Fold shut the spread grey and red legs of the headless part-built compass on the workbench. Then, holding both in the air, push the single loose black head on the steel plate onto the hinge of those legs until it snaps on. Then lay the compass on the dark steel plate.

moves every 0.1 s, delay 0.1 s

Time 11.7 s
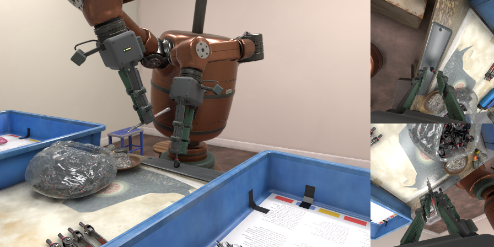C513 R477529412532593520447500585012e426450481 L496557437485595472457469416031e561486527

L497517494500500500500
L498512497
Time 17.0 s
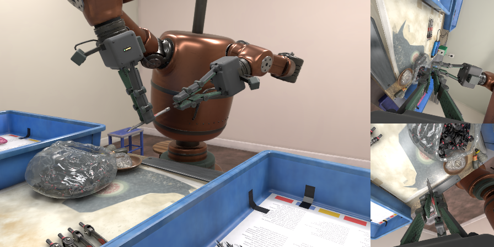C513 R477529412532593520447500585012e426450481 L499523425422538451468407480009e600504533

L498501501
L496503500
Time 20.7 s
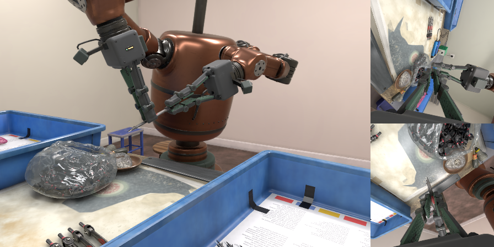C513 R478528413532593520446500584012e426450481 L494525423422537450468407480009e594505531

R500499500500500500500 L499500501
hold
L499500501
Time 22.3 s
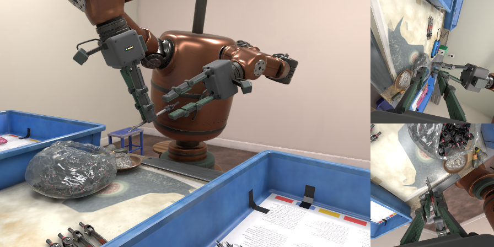C513 R478528412532592520446500584012e426450481 L494525423422537450468407480036e594505531

L524489507e523493506
L536483506
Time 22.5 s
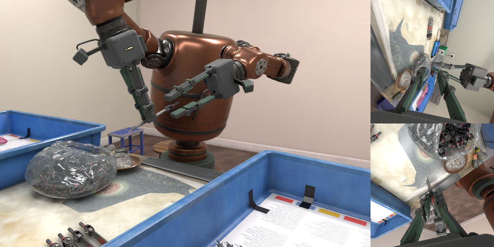C513 R478528412532592521446500584012e426450481 L495525423422537450468407480036e596505532

R501500502499498500500 L546480499
R502502503498495500500 L550478491
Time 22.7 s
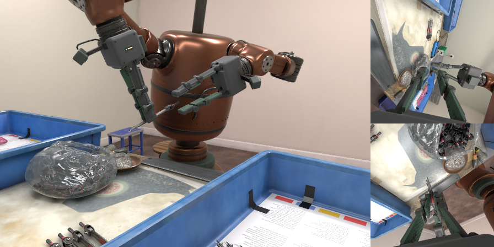C513 R478528413532592521446500584012e426450481 L499523425422537450468407480036e600504533

R504504504497489500500 L550477482
R507507506497484500500 L548478476
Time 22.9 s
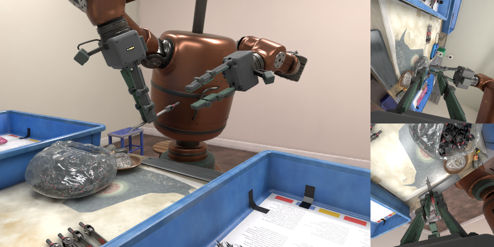C513 R478528413532593520445500583012e426450481 L507519424422537450468407480036e604503534

R509509508496480500500 L544481473
R510509509495477500500 L537485474
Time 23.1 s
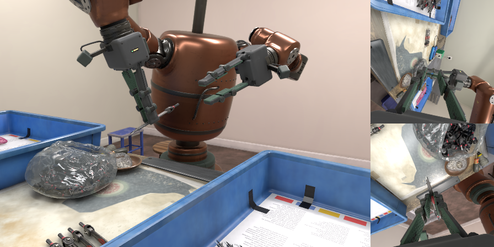C513 R479530414530593522437502577012e427450481 L517515419422537450468407480036e604502534

R509509509495476500500 L526489480
R509510509495476500500 L517492486
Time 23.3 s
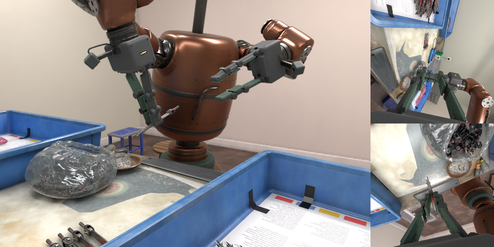C513 R481531415527594522430504571012e428450480 L522513415422537451468407480036e602500533

R510510509495476500500 L510495492
R511510509495476500500
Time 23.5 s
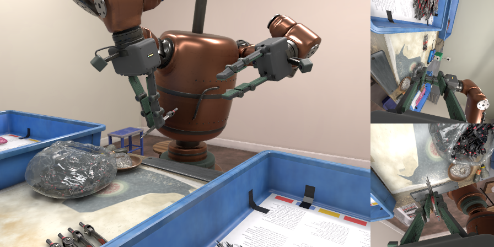C513 R482533416524594523419506558012e429449480 L525512412421537451468407480036e599498532

R510510510495475500500
R510510510495475500500
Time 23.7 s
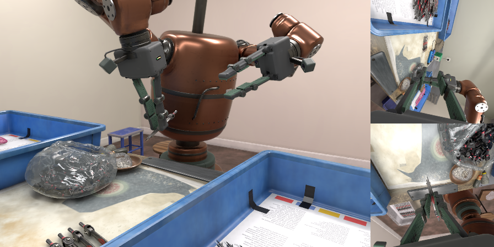C513 R484535418520595524412507547012e431449479 L526511412421537451468407480036e598497531

R510510509495475499500
R510510509494476499500
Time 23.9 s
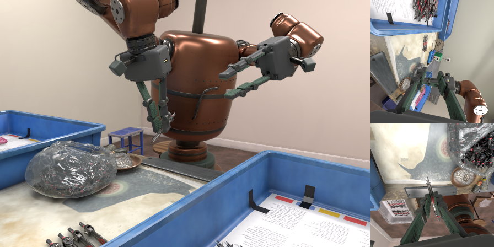C513 R485536419518595524407508537012e432449479 L526511412422537451468407480036e598497531

R510510509494476499500
R510509509494476500500
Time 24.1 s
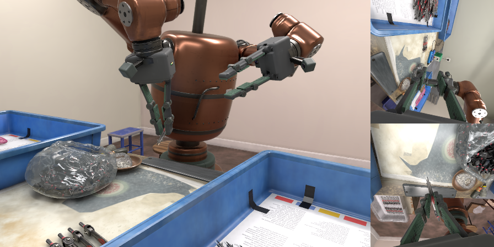C513 R487538420515596523403510524012e433449479 L526511412422537451468407480036e598497531

R510509509495475500500
R510510509495475500500
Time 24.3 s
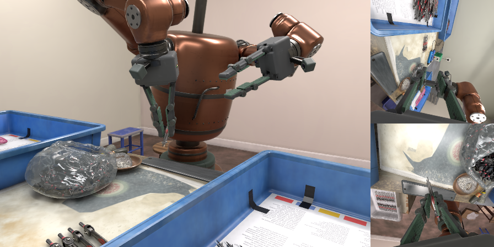C513 R488539422512597522401510511012e433449479 L526511412422537450468407480036e598497531

R510510509495476500500
R510510509495476500500
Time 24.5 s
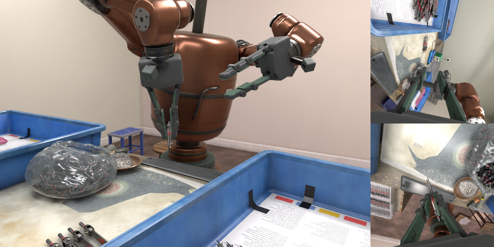C513 R490541423509598520401510493012e434449478 L526511412422537450468407480036e598497531

R510510509495476500500
R510510509495475500500
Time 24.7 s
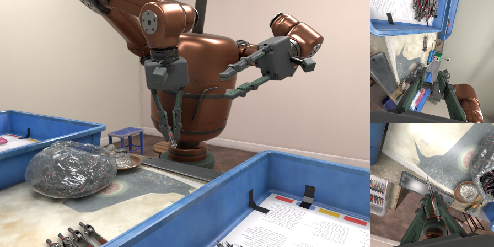C513 R491543424507598519402510483012e434449478 L526511412422537450468407480036e598497531

R510510509495475499500e499503499
R510510509494475499500
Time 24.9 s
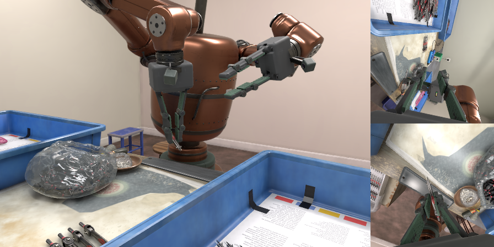C513 R493545426504599517406509466012e435448478 L526511412422537450468407480036e598497531

R510510509494476499500
R510510509494476500500 L500499500
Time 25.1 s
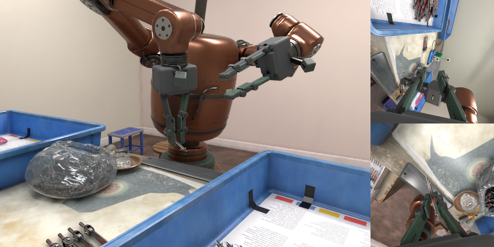C513 R495547427502599514412508453012e435449478 L526511412422537450468407480036e599497531

R511510509495476500500
R511511509495475500500
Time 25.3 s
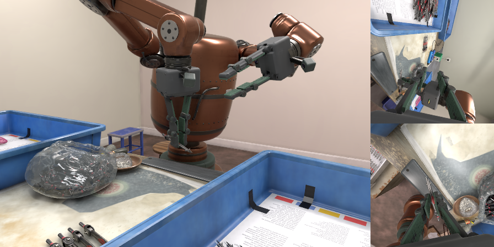C513 R496548428501599511417507445012e435449478 L526511412422537450468407480036e599497531

R510514509495476500500
R509517508495476499500
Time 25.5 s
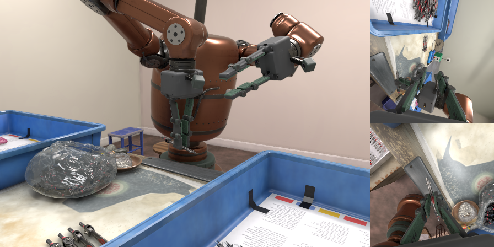C513 R498550430499600508427505431012e435449478 L526511412422537450468407480036e598497531

R509521508495479499500
R508525507496481499500
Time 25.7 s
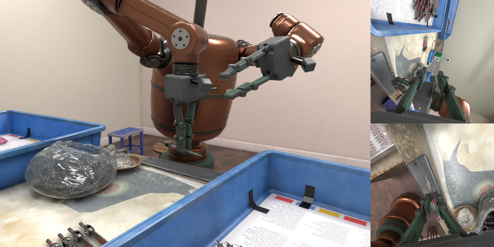C513 R500553431498600505437503422012e436449477 L526511412422537450468407480036e598497531

R506527506497486500500
R504527504498490500500
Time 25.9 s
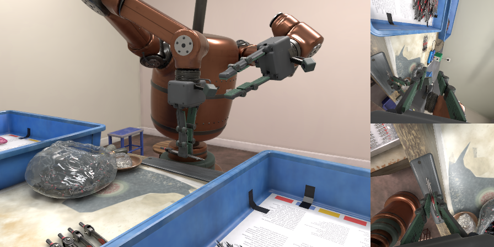C513 R501556432498600503443502418012e437450477 L526511412422537450468407480036e598497531

R503522503
R501517502499497500500
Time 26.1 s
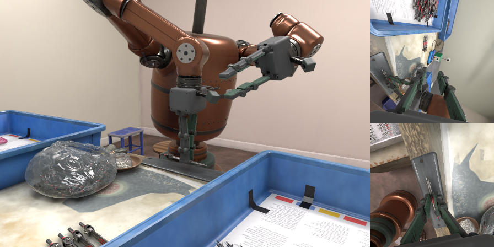C513 R502561433498600502450500414012e438450476 L526511412422537450468407480036e598497531

hold
R500504500
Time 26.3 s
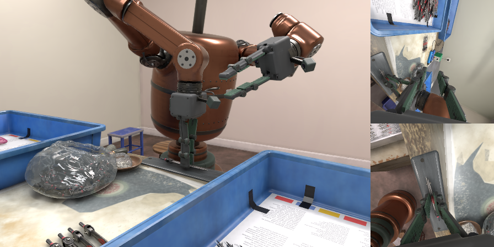C513 R502564433498600501451500413012e440451475 L526511412422537450468407480036e598497531

hold
hold
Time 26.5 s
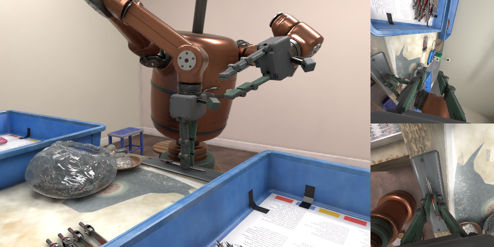C513 R502565433498600501451500413012e440451475 L526511412422537450468407480036e598497531

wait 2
R500500501500500500526
hold
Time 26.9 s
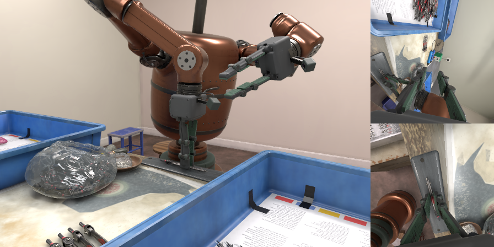C513 R502565433498600501451500413012e440451475 L526511412422537450468407480036e598497531

hold
hold
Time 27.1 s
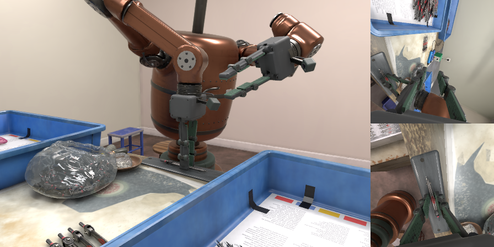C513 R502565433498600501451500413022e440451475 L526511412422537450468407480036e598497531

hold
hold
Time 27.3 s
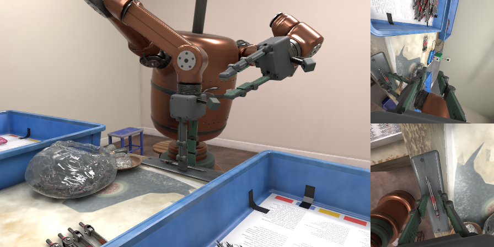C513 R502565433498600501451500413038e440451475 L526511412422537450468407480036e598497531

R500496500
R500488500
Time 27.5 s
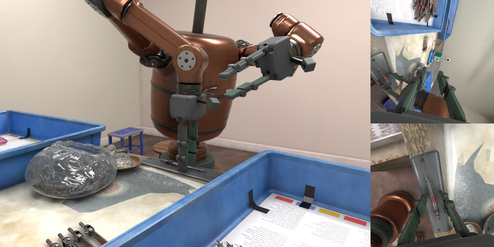C513 R502565433498600501451500413038e440451475 L526511412422537450468407480036e598497531

R500473500e490496505
R500454500e483493509
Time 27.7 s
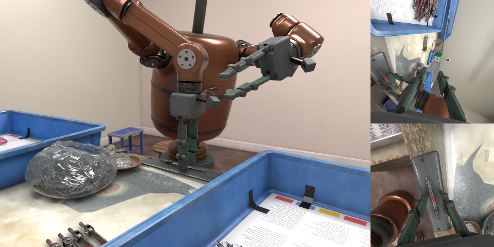C513 R502564433498600501451500413038e439451475 L526511412422537450468407480036e598497531

R500442501
R500438501
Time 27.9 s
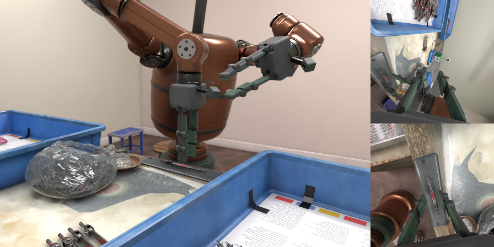C513 R502556433498600501451500413038e437450476 L526511412422537450468407480036e598497531

R500447501
R500459501
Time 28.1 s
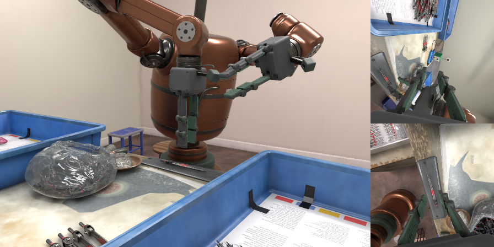C513 R502548433498600501451500413038e433448478 L526511412422537450468407480036e598497531

R500474501
hold
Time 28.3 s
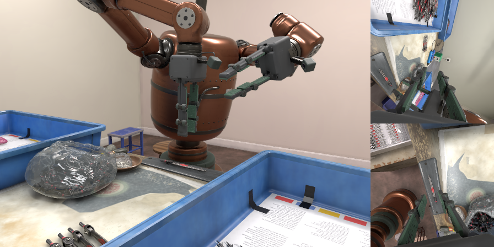C513 R502540433498600501451500413038e432447480 L526511412422537450468407480036e598497531

hold
hold
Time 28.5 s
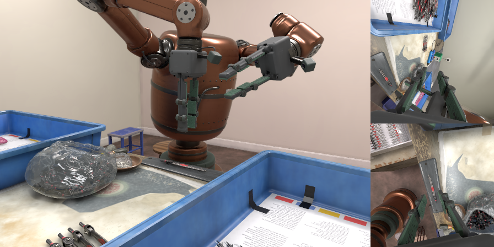C513 R502538433498600501451500413038e431446480 L526511412422537450468407480036e598497531

hold
hold
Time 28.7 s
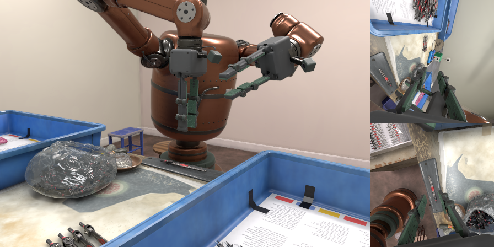C513 R502537433498600501451500413038e431446481 L526511412422537450468407480036e598497531

hold
hold
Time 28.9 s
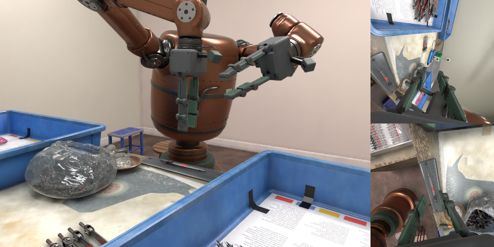C513 R502537433498600501451500413038e432446480 L526511412422537450468407480036e598497531

hold
hold
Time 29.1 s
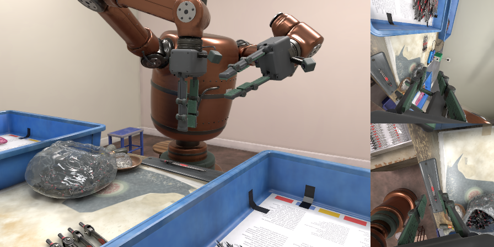C513 R502537433498600501451500413038e432446480 L526511412422537450468407480036e598497531

hold
hold
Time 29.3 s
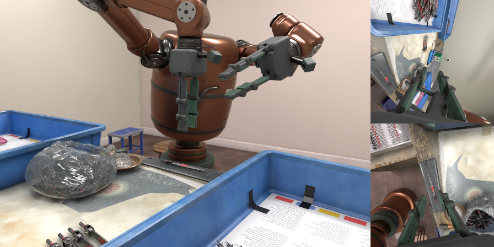C513 R502537433498600501451500413038e432446480 L526511412422537450468407480036e598497531

done
